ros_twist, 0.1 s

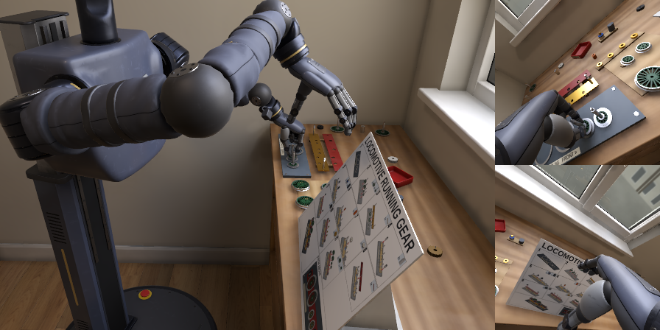R 506 50 1090, 0 0 -100, 100 0 0, 96, tips 15 -12 123, 21 106 124, 4 106 125, -13 107 122, -28 104 102. L 382 464 798, 4 1 -100, -96 -28 -4, 0, tips 15 -37 124, 16 -55 125, 7 -45 62, -10 -43 56, -22 -42 51. Base. Camera 594 -732 1418, -26 83 -49, 95 30 1

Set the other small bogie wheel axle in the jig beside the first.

right_twist: {linear: {x: 0.000, y: 0.000, z: 0.000}, angular: {x: 0.00, y: 0.00, z: 0.00}}
right_gripper: {position: 0.096}
right_thumb: {thumb_x: 0.000, thumb_y: 0.000, thumb_z: 0.000}
right_index: {index_x: 0.000, index_y: 0.000, index_z: 0.000}
right_middle: {middle_x: 0.000, middle_y: 0.000, middle_z: 0.000}
right_ring: {ring_x: 0.000, ring_y: 0.000, ring_z: 0.000}
right_little: {little_x: 0.000, little_y: 0.000, little_z: 0.000}
left_twist: {linear: {x: 0.001, y: 0.002, z: -0.015}, angular: {x: 0.00, y: 0.00, z: 0.00}}
left_gripper: {position: 0.000}
left_thumb: {thumb_x: 0.000, thumb_y: 0.000, thumb_z: 0.000}
left_index: {index_x: 0.000, index_y: 0.000, index_z: 0.000}
left_middle: {middle_x: 0.000, middle_y: 0.000, middle_z: 0.000}
left_ring: {ring_x: 0.000, ring_y: 0.000, ring_z: 0.000}
left_little: {little_x: 0.000, little_y: 0.000, little_z: 0.000}
cmd_vel: {linear: {x: 0.000, y: 0.000}, angular: {z: 0.00}}
